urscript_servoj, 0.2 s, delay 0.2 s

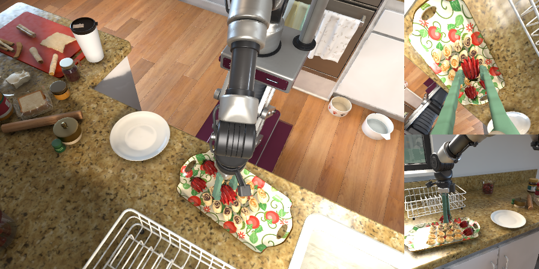R joints -7 49 13 73 -12 59 -40, 658 152 83, 0 0 -100, 88 -48 0, 39. Torso joints 250. Camera 960 234 826, -48 -25 -84, -48 88 1
servoj([-0.1149, 0.8524, 0.2292, 1.2701, -0.2034, 1.0231, -0.7021])
rq_move(152)
set_torso([0.250])

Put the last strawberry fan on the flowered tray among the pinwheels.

servoj([-0.2110, 0.9667, 0.2864, 1.0504, -0.2603, 1.1341, -0.8686])
rq_move(153)
